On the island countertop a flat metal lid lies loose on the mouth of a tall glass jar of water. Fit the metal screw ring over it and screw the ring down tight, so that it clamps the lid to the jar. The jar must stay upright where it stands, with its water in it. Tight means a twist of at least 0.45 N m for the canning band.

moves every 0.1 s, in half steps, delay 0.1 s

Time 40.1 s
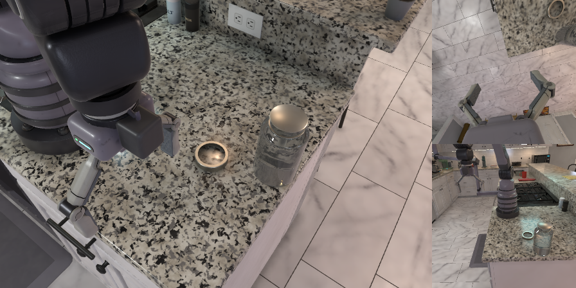C550 R483567292500600501560499580092

hold
R502504508500496500500
R506510522498488500500
R512522546498476500500
R518538572500462500500
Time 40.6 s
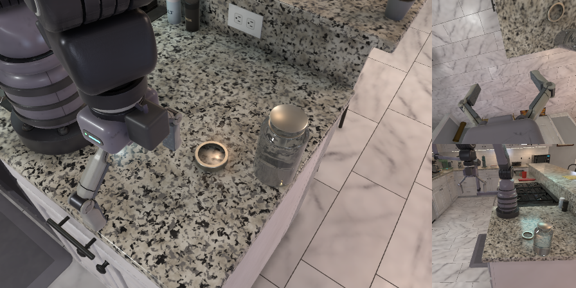C550 R484569296500600500554500584092

R522548590500452500500
R524554596500448500500
R524556596500448500500
R526558598502448502500
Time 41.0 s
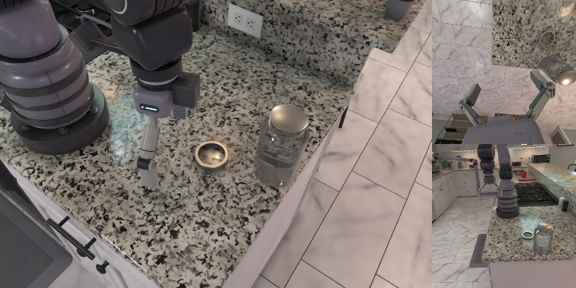C550 R488579313500600499525500597092

R524560596502448502500
R524564596500446500500
R522568592500448498500
R522570588502448500500
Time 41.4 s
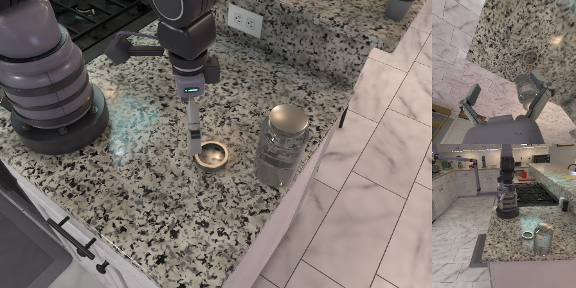C550 R494594338500600499479501598092

R522576582502448500500
R520582578500448500500
R518588574500448500500
R516592564502448500500
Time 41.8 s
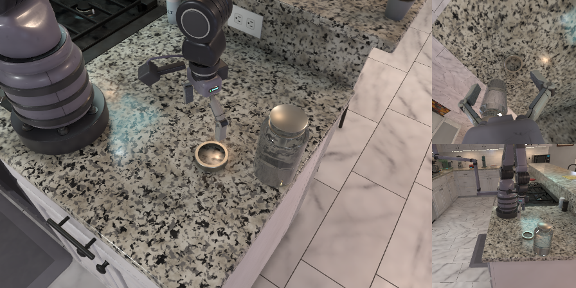C550 R498612356500600499442500582092

R512592550502452500500
R510580534500462498500
R506562520500476498500
R502542510500486500500
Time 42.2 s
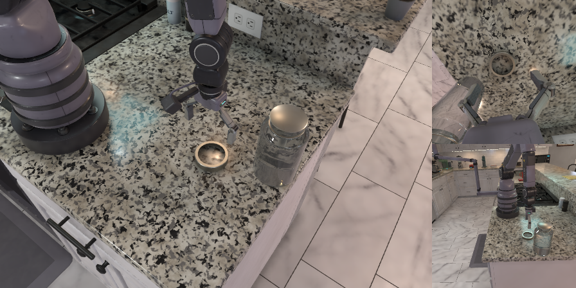C550 R501631366500600500419500559092

R500522504
hold
hold
hold
hold
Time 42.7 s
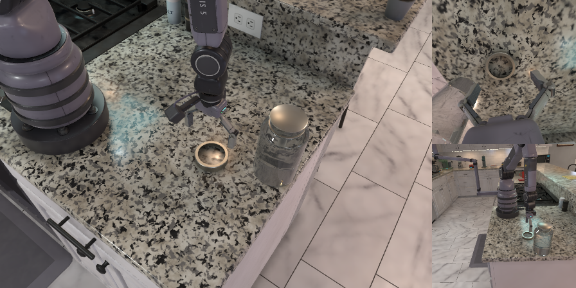C550 R501635366500600500417500555092

R504512496
R506526492
R504538492
R504546494
R504544498
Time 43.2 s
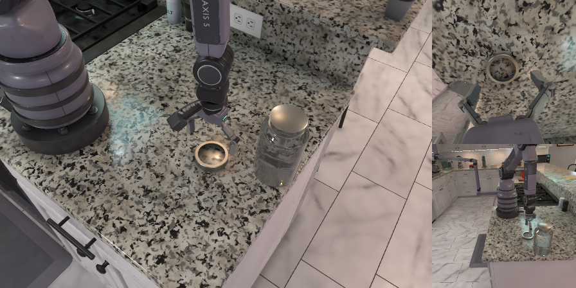C550 R502640365500600500417500556092

R500538500
R500528500
R500516500
R500506500
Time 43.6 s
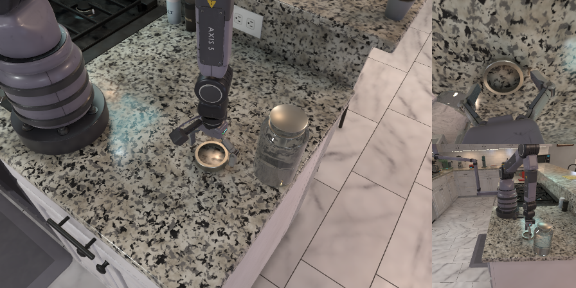C550 R502649365500600500417500556092

R500502500
hold
hold
R500500500500500500460
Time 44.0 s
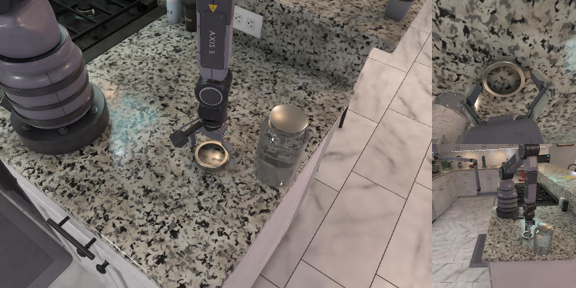C550 R502649365500600500417500556092

R500500500500500500460
R500500500500500500460
R500500500500500500460
R500500500500500500460
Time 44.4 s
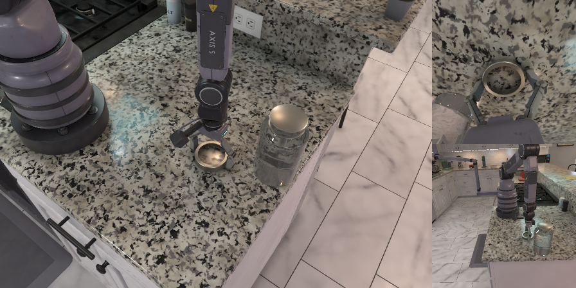C550 R502649365500600500417500556076

R500500500500500500490
R500500500500500500490
R500500500500500500490
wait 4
R500484500
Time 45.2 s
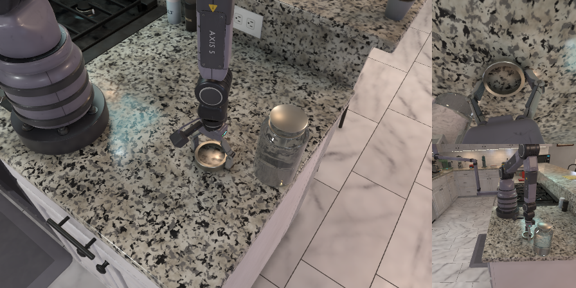C550 R502649365500600500417500556076

R500464500
R502434500500496500500
R504406500500490500500
R506390498500476500500
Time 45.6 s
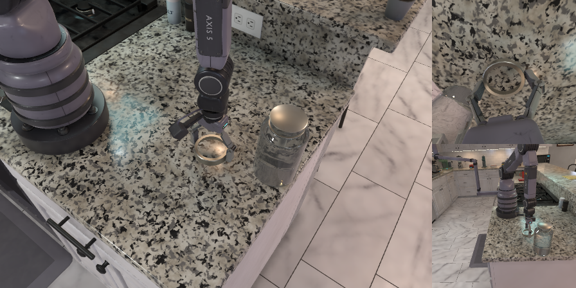C550 R502641365500600500416500555076

R510386496500464500500
R512386496500460502500
R518384496500458502500
R526388494500456500500
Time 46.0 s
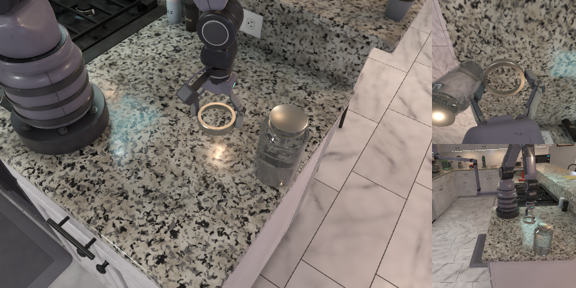C550 R504616364500600500406500533076

R536392492500456500500
R552398488500458500500
R568418484500458500500
R586460478500456500500
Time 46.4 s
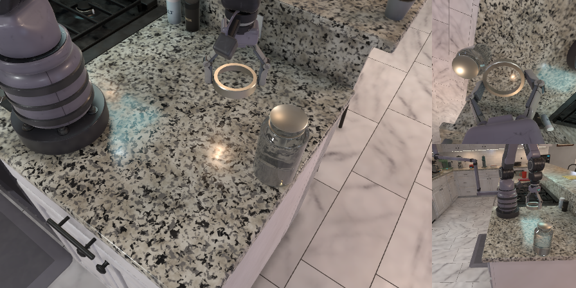C550 R513592362500600500400500500076

R594508478500458500500
R582540482500464500500
R560552486500470500500
R536544490500480500500
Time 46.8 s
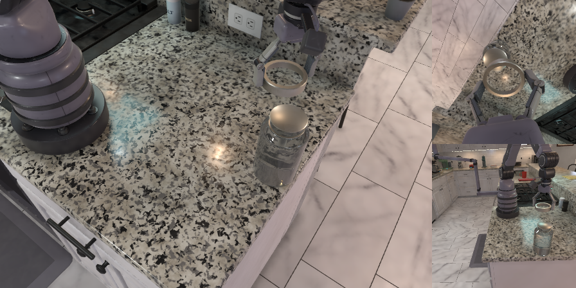C550 R530589359500600500404500472076

R520530494500488498500
R510514498
hold
R500500500
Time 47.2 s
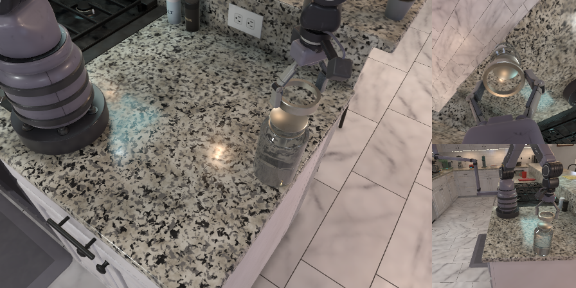C550 R537597357500600500409500458076

hold
R498502500
R496512500
R494524502
R494532502
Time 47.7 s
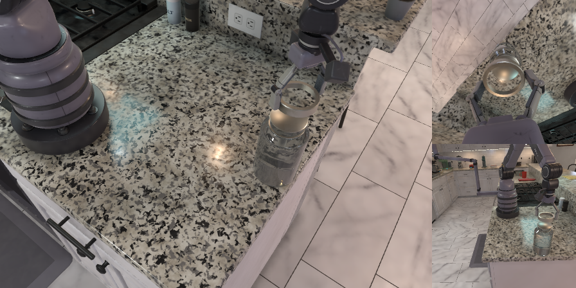C550 R537599357500600500409500459076

R494534502
R496530500
R500524500
R500520500
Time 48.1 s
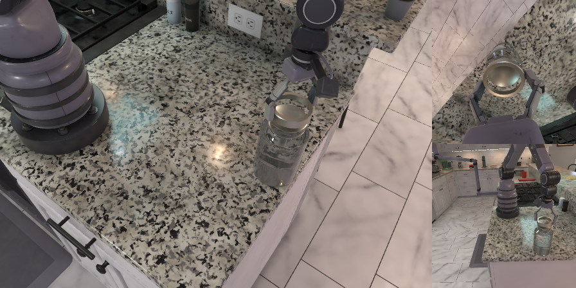C550 R536606357500600500409500459076

R500518500
R500518500
R500518500
R500514500
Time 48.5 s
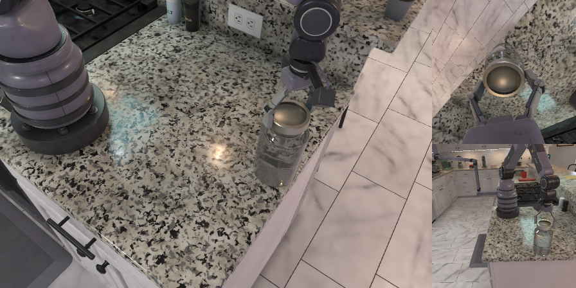C550 R536610357500600500409500459076

R500510500
R500508500
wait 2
R500508500500526500500
R500508500500554500500
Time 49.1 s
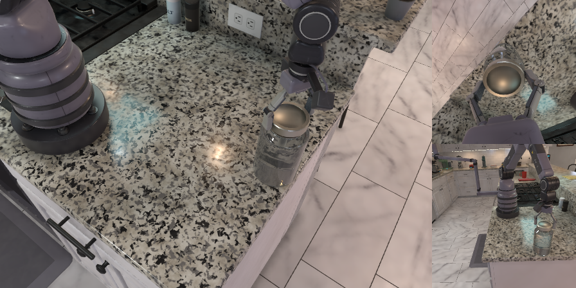C550 R536611357500600500408500461076

R500510500500578500500
R500510500500596500500
R500510500500602500500
R500510500500604500500
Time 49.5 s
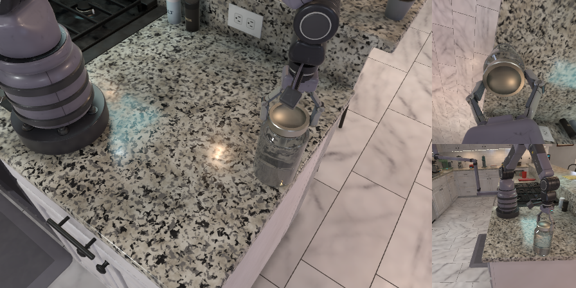C550 R536611357500600500401500513076

R500510500500604500500
R500510500500604500500
R500510500500604500500
R500510500500604498500
